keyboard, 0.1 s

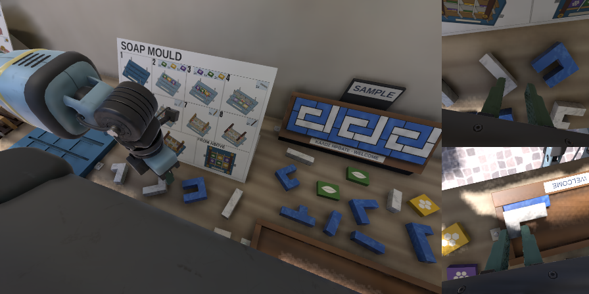R 406 400 -69, -20 96 -19, -92 -12 37, 19. L -141 398 213, 1 100 1, 76 -1 -65, 30. Base. Head 21 53. Camera 1326, 0 80 60, 100 0 0

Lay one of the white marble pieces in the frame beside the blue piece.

R> d1 f1 w2 x9
